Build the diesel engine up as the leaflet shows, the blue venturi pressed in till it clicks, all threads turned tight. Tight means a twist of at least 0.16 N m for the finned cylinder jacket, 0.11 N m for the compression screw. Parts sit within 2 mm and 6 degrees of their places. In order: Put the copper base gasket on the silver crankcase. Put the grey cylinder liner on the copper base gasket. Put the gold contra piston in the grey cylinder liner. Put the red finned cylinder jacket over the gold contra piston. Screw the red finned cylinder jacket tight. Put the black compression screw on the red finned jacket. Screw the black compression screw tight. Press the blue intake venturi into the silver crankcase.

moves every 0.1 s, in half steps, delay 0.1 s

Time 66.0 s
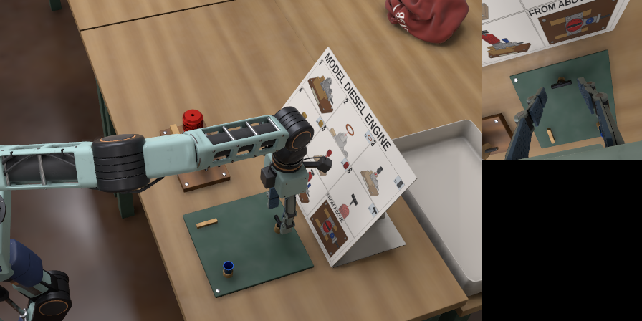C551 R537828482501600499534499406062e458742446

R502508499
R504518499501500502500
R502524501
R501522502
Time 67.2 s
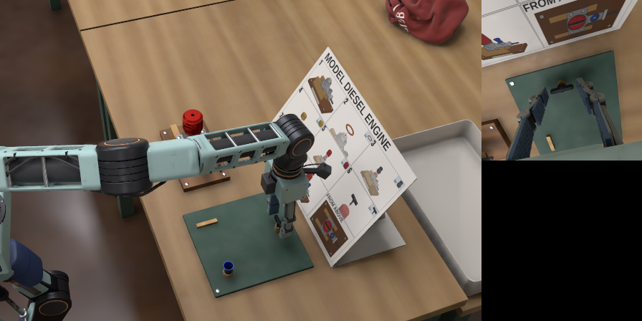C551 R537834482500600500534500406051e460745447

hold
hold
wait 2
R500488500
R501472502500498500500
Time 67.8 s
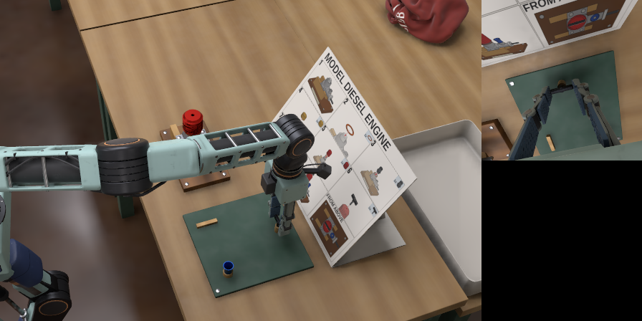C551 R537833482500600500534500406043e460744447

R492448508500486500500
R483432521500468500500
R464428544500438500500
R452436560500410500500
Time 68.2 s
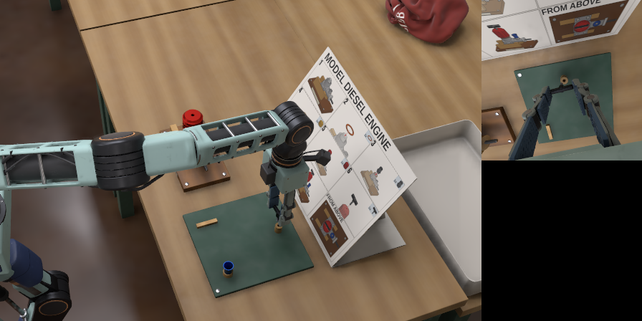C551 R536824485501600500545499411043e458739447

R443446568501396502500
R441454569501394502500
R440462571501392502500
R442466571501394502500
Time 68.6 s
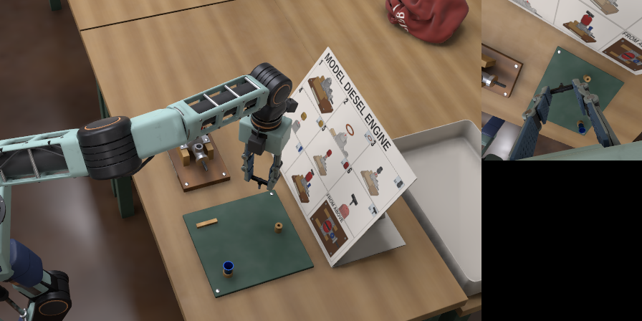C551 R522811500501600499596499473043e454730446

R442468571501392502500
R443470568501394502500e503500510
R441472569500394500500e505504513
R441474569500392500500
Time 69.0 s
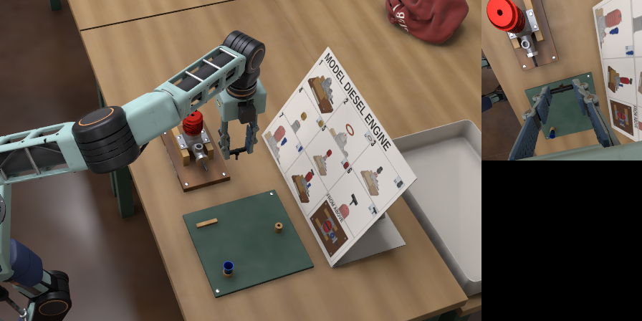C551 R511805514501600500591499542043e453729448

R443476568501394502500
R444478570501396502500
R443484568499398502500
R448486561500406500500
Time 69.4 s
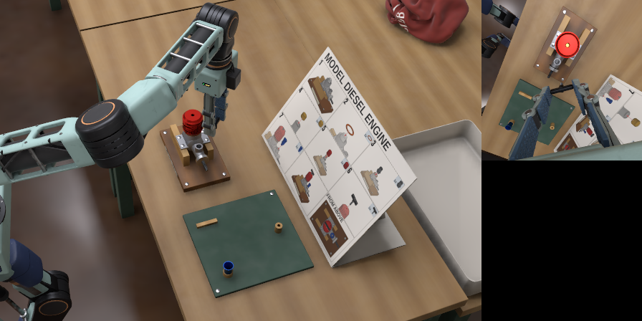C551 R497799530501600500524500597043e455730455

R457492550500422500500
R468498537500440500500
R480502526501460502500
R488506516501478502500
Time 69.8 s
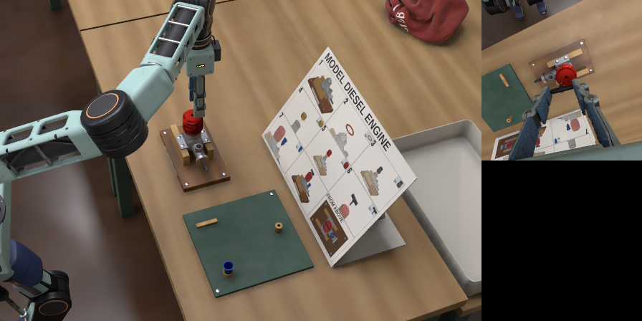C551 R489798540501600499471501596043e456731459

R493504506500490500500
hold
hold
hold
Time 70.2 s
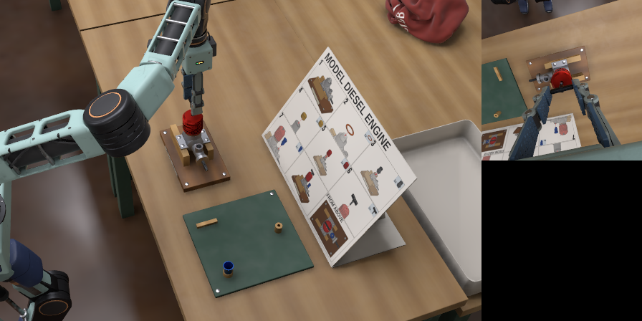C551 R487798542501600499464501593043e456732460

R500502500
R500506500
R500510500
R500514500
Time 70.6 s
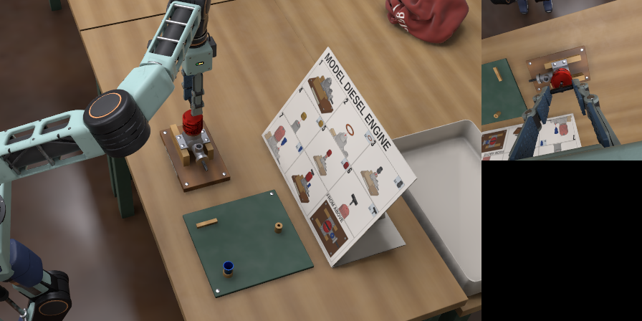C551 R487799542501600499464501593043e457732460

R500514500
R500512500
R502510499
hold
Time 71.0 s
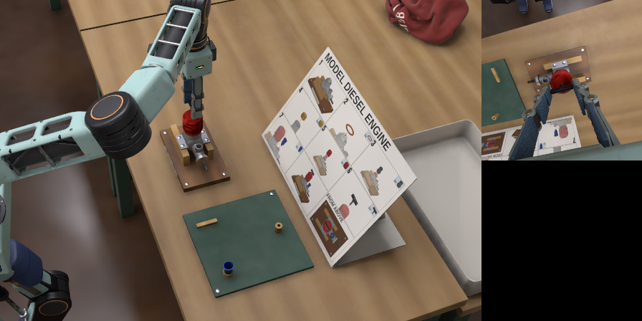C551 R487802542501600499464501593043e457733460

R500502500
R500502500500500500500
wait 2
R500502500500534500500e500498500
R500502500500572500500
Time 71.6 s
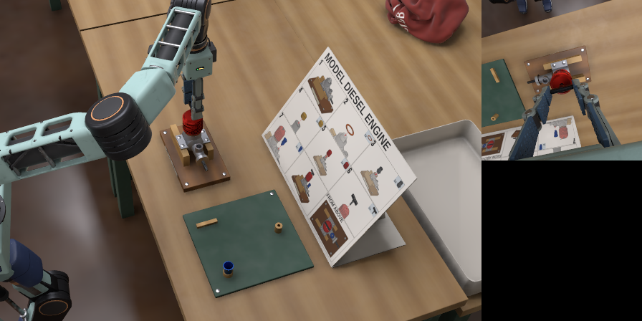C551 R487802542501600500467500595043e457733459

R500502500500590500500
R500502500500598500500
R501502502500602500500
R501502502500606500500
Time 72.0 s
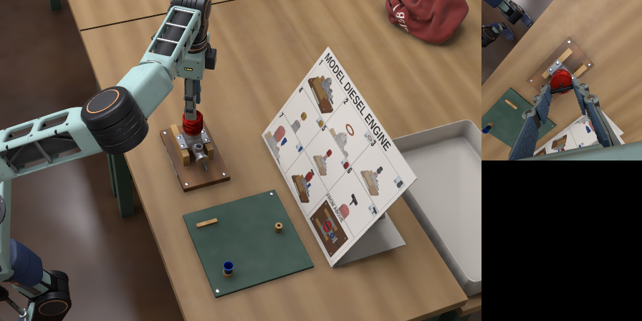C551 R487802541500600500536500593043e455728461

R501502502500604500500
R501502502500606500500e487478507
R501502502500604500500
R501502502500604500500
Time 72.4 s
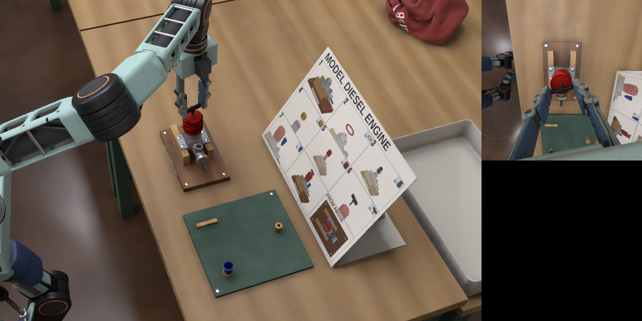C551 R487802541500600499587500550043e452724462

R501502502500604500500
R501502502500606500500
R501502504500604500500
R501502504500604500500
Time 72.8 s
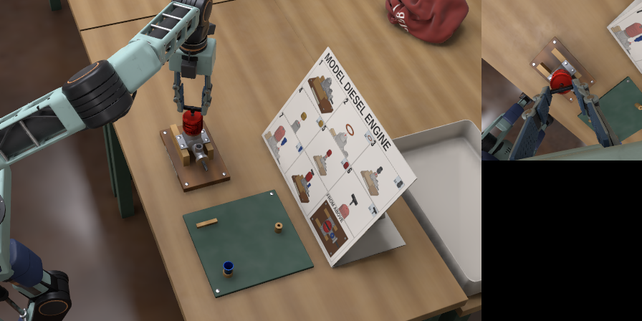C551 R487802541500600500593500464043e448716465

R501502504500604500500
R501502504500604500500
R501502504499604498500
R501502502499604498500
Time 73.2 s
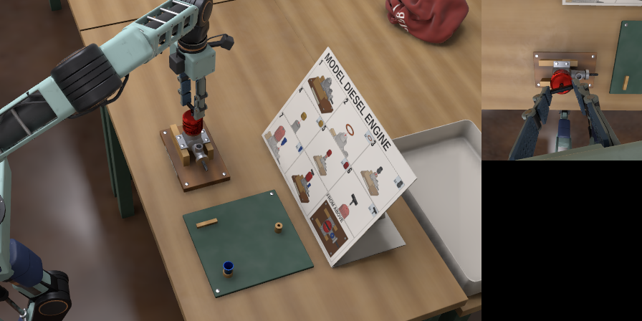C551 R487802541500600499550500413043e445712468

R501502502500604500500
R501502502500604500500
R501502502499604498500
R501502502499604498500
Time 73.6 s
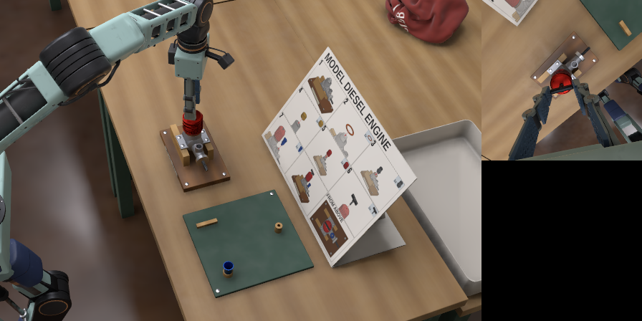C551 R487802541500600500464500407043e439706474

R501502502500604500500e492494510
R501502502500604500500e499500502
R501502502500602500500e502502499
R501502502500604500500
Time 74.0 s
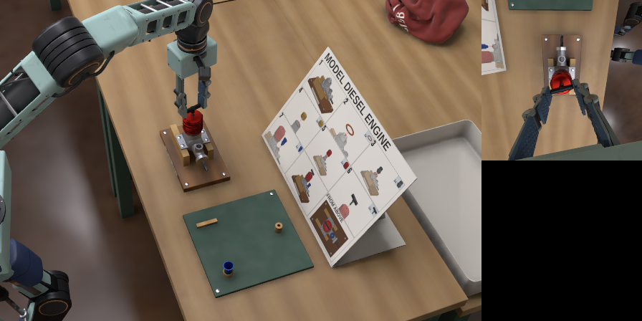C551 R487802541500600500413500451043e437705475

R501502502500604500500
R501502502500602500500
R501502502500586500500
R499504502500570500500e476486527
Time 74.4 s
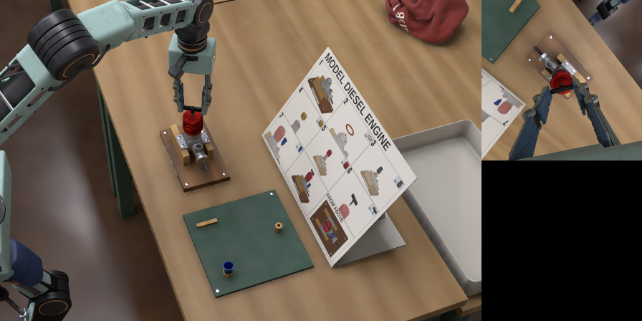C551 R488802541500600499403500525043e435703478

R499502502500540500500
R499502502500514500500
R499502502500502500500
hold
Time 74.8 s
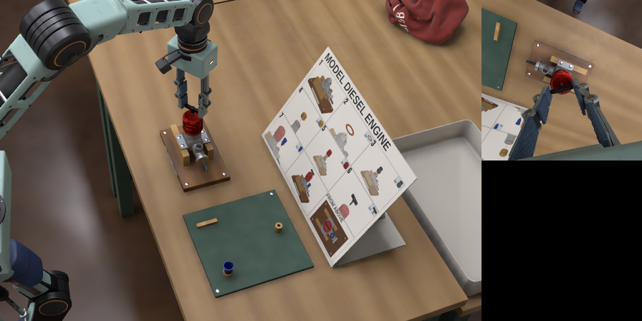C551 R488802541500600500417500556043e432701482

hold
R499502502500498500512
hold
hold
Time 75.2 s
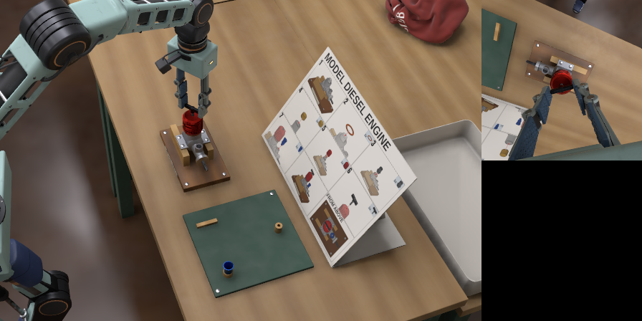C551 R488802541500600500417500556043e432701482

hold
R501500498500494500500
R502500499500466500500
R500500500500432500500
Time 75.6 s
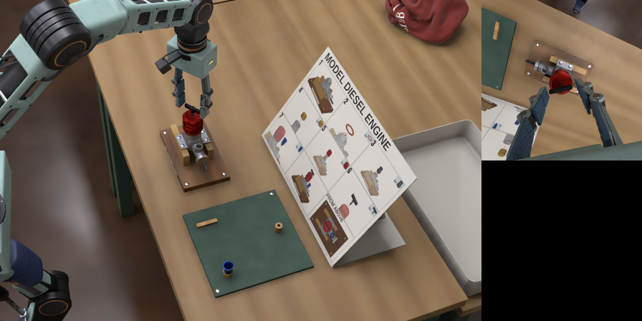C551 R488803542500600500414501551055e432702482

R499500498500408500500
R499500498500396500500e523514471
R502500499500394500500
R502500499500394500500
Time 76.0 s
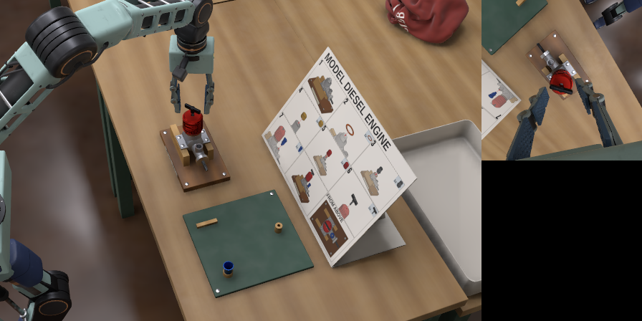C551 R487803542501600500400500494055e435704478

R500500500500392500500
R500500500500392500500
R500500500500392500500e524524475
R502500499500392500500
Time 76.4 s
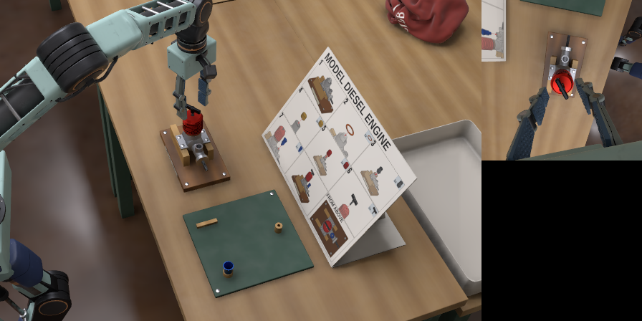C551 R487803542501600499444500417055e441709471

R500502500500390500500
R500500500500392500500
R500500500500394500500
R502500499500392500500
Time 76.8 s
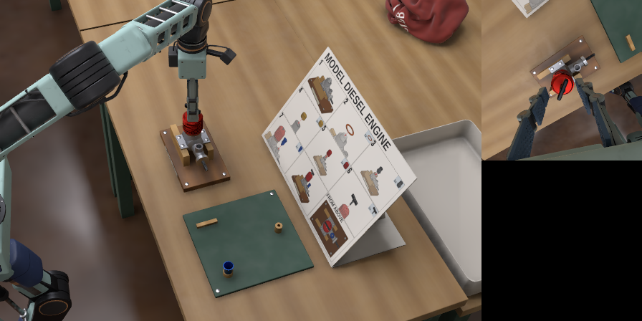C551 R487803542501600500522500403055e446714467

R500500500500392500500
R500500500500390500500
R500502500498394501500
R500502500500390500500
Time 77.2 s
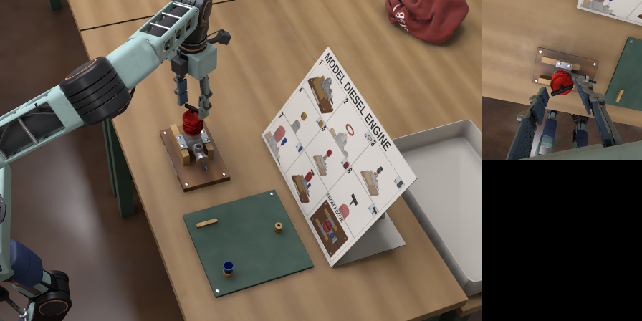C551 R487803542501600500586499449055e450719464

R500500500500390500500
R499500498500392500500
R501500502500394500500
R500500500500390500500
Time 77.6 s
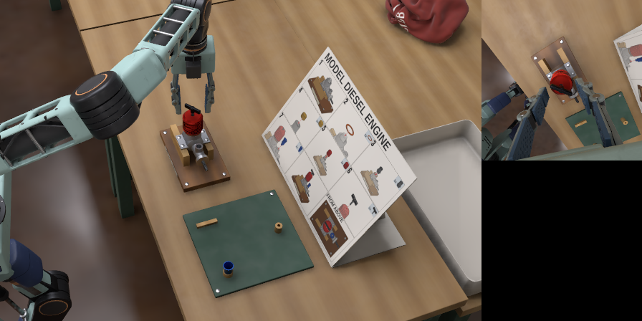C551 R488803542501600500596499528055e453725461

R500500500500390500500
R499502498498392501500
R500502500498390501500
R500500500500390500500
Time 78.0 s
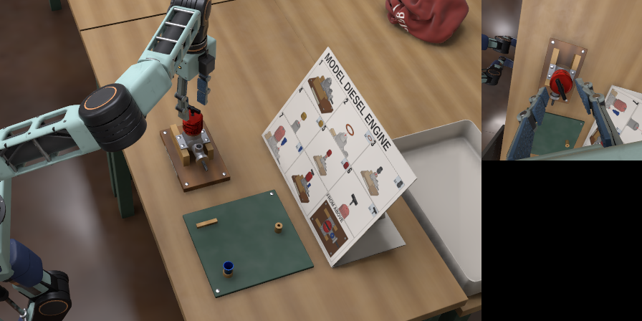C551 R488803541501600500555500584055e455729460

R500500500500392500500
R500500500500390500500e514530496
R500502500500390500500
R500502500500396500500
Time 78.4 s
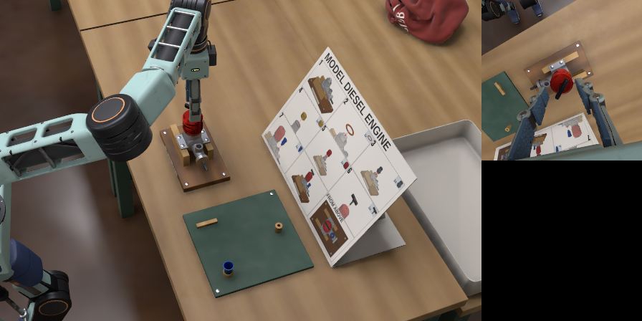C551 R488803542501600500466500594055e459736459

R500500500500410500500
R500500500498430501477
R500500500498458501500
hold
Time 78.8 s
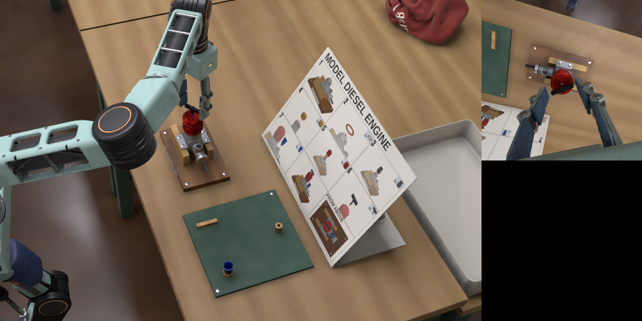C551 R488803541500600500420501560054e459739459

hold
hold
hold
hold
R500500500500534500500e498496499
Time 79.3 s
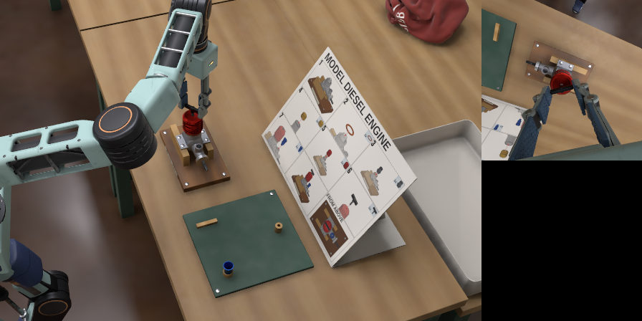C551 R487803542500600499417500556043e460739459

R500500500500572500500
R500500500499594498500
R500500500499600498500e494484500
R500500500500606500500
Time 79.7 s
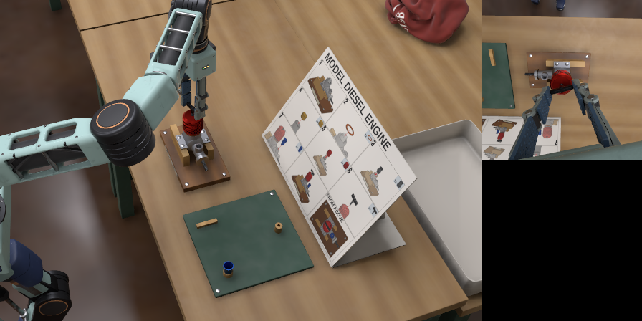C551 R487803542500600499458501591043e458736459

R500500500500608500500
R500500500500608500500
R500500500500610500500
R501500502500610500500
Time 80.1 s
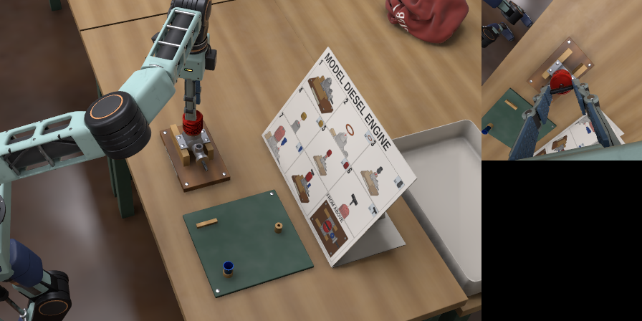C551 R487803541500600500536500593043e456730460

R501500502500610500500
R501500502500608500500
R501500502499606498500e486476510
R501500502500606500500
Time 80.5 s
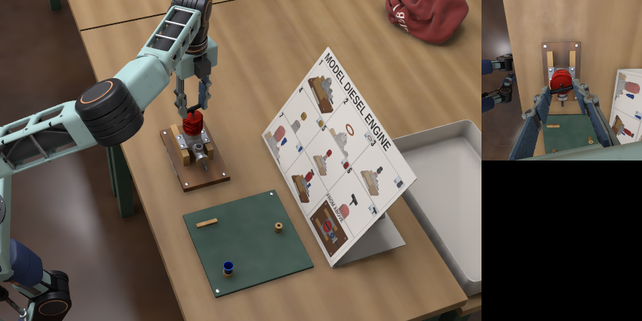C551 R487803541500600500593500538043e453724462

R501500502500608500500
R501500502500610500500
R501500502500610500500
R501500502500610500500
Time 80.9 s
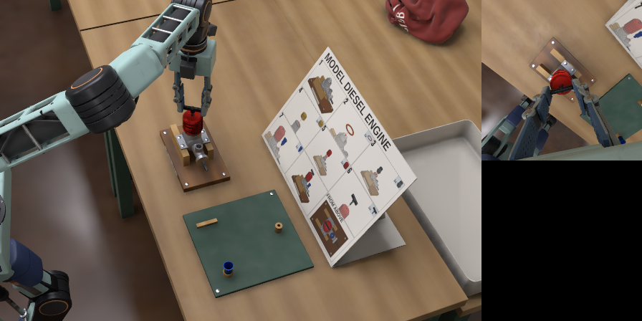C551 R487803541500600500591500459043e449718464

R501500504500608500500
R501500504500606500500
R501500502500606500500
R501500502500608500500
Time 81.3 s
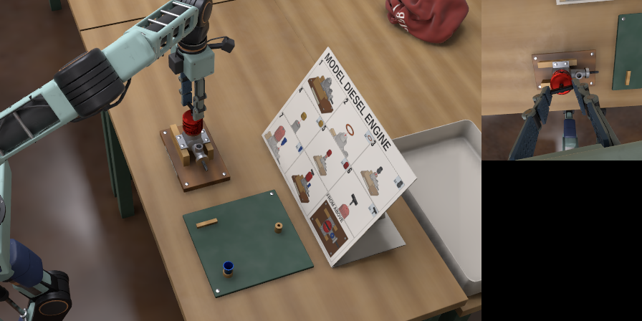C551 R487803541500600500542500409043e446714467

R501500502500610500500
R501500502500608500500e484482519
R501500502500606500500
R501500502499610498500
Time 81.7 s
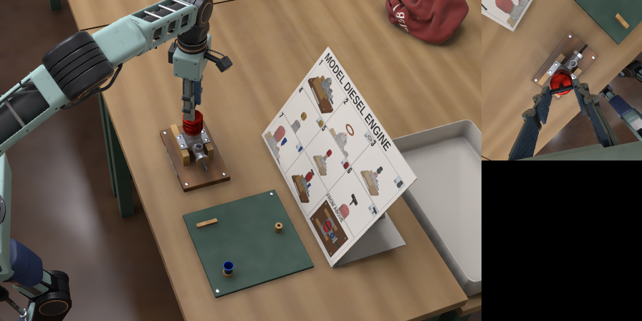C551 R487803541500600500454500411043e440708472

R501500502499608498500
R501500502500610500500e489490513
R501500502500606500500e494496508
R501500502500608500500
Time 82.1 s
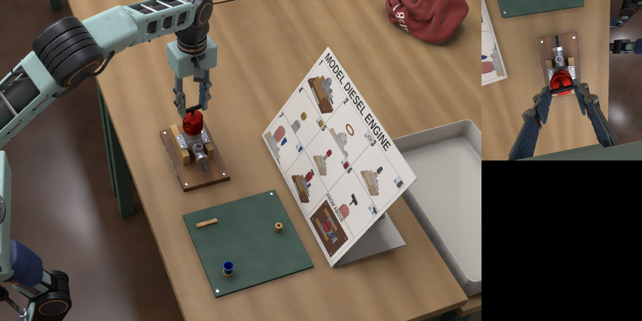C551 R487803541500600499404500473043e437705476

R501500502500604500500
R501500502499588498500
R501500502499570498500
R501500502500540500500
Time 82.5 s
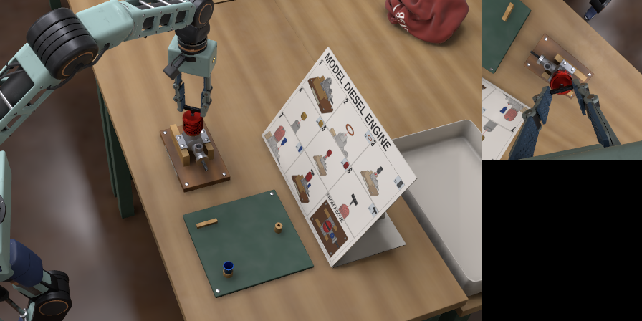C551 R488803541500600500410501543043e434703480

R501500502500512500500
hold
hold
R501500502500498500512
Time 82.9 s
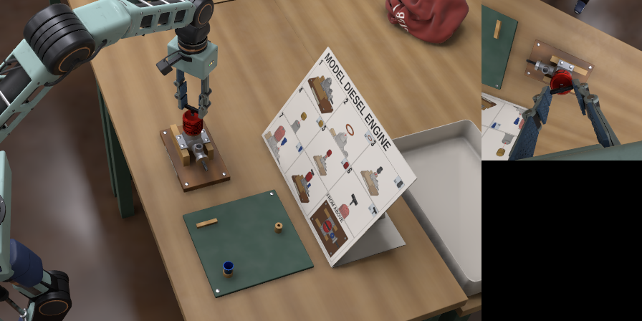C551 R488803541500600500415500553043e434703480

hold
hold
hold
R498500499500482500500
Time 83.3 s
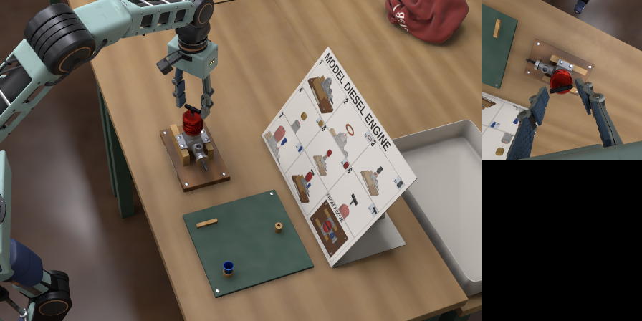C551 R488803542500600500415500553055e434703480

R498500499500448500500
R499502498500418500500
R502502499500400500500
R502500499500394500500
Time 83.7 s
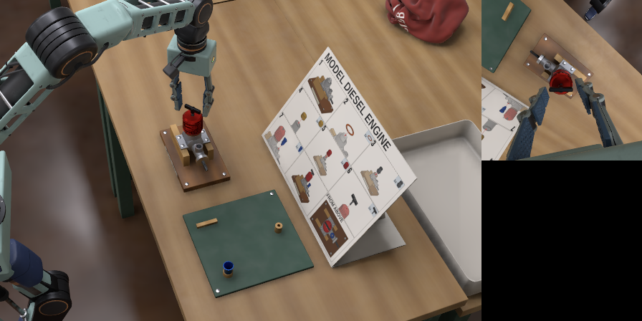C551 R487803542500600500401500511055e436704477

R500498500500390500500
R500500500500392500500
R500500500500392500500
R500500500500392500500
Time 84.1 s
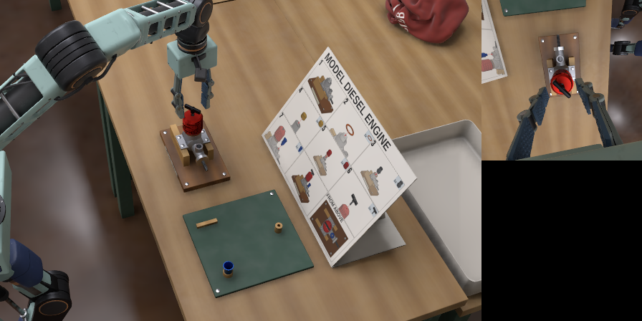C551 R488803542501600500418500443055e439707474

R500500500500390500500
R500502500500390500500
R500500500500392500500
R500500500500392500500
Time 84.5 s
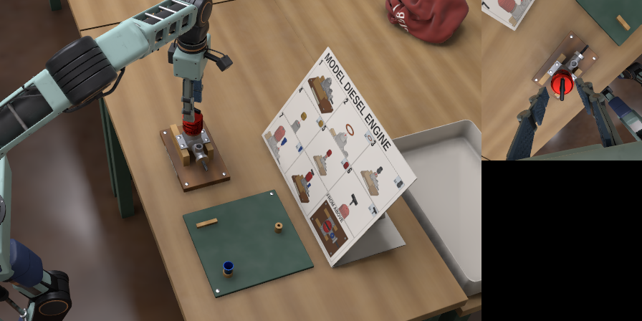C551 R488803542501600500495500400055e444712468

R500500500500390500500
R500500500500390500500
R500500500500392500500
R500502500498394501500
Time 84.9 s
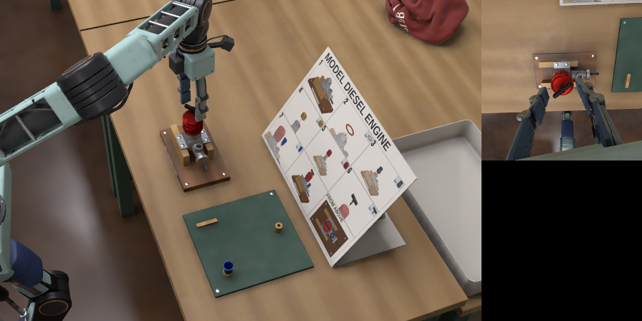C551 R488803542501600500563499422055e448716465

R500500500500394500500
R500500500500390500500
R499500498500392500500e521534486
R500502500500392500500
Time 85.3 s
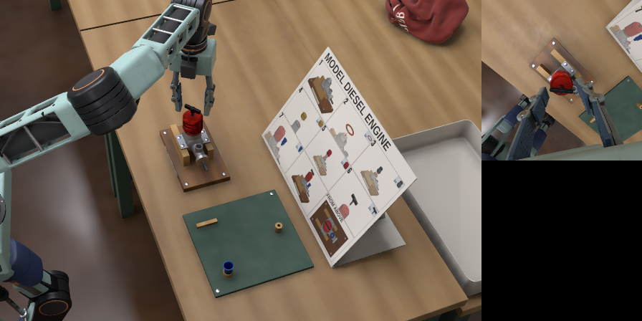C551 R487803542501600500600499492055e451722462

R502502499500392500500
R500500500500392500500
R500500500500392500500
R500500500498392501500
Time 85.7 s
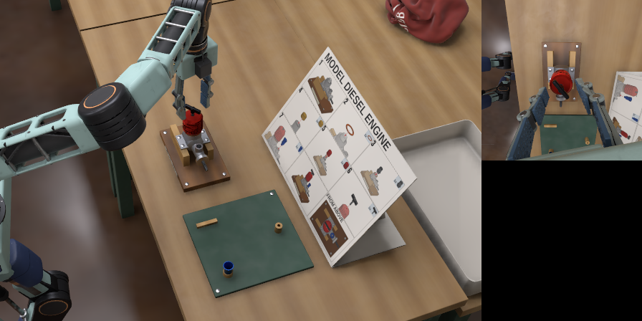C551 R487803542501600500567500574055e456730460

R500500500498392501500
R498500501500392500500e513530495
R500502500500390500500
R502502499500392500500
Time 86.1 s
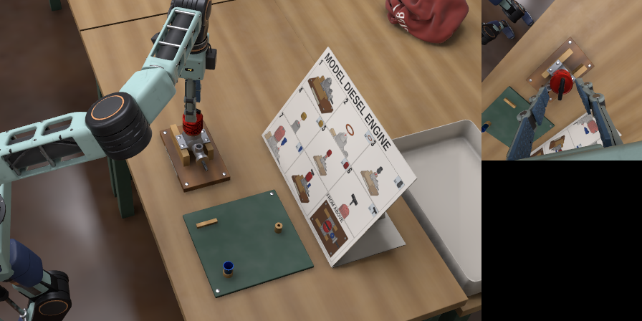C551 R487803542500600500503500600055e458734459

R500500500500390500500
R500500500500402500500
R499502498500416500500e508524500
R500500500500444500477
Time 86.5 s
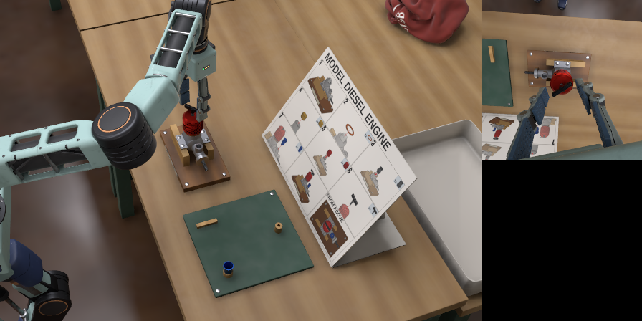C551 R488803541500600500426500567055e460740458

R500500500500474500500
hold
hold
hold
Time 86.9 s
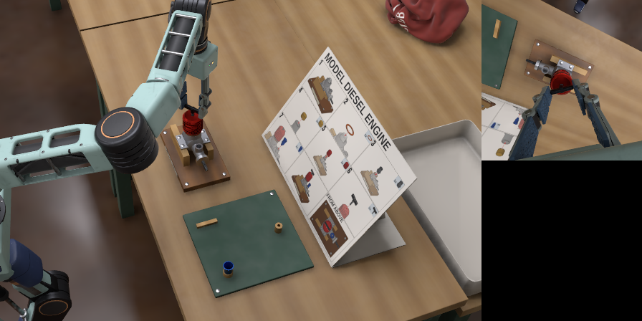C551 R487803542500600500415500552043e460741459

hold
R500500500500536500500
R500500500500572500500
R500500500498594499500
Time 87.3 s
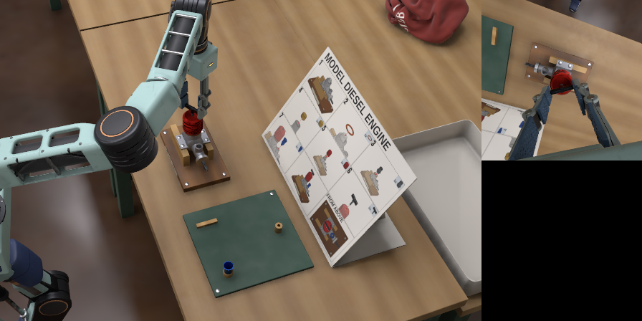C551 R487803542500600500431500572043e460739458

R502500499498604501500
R502500499500608500500e492480502
R500500500499608498500
R500500500499608498500
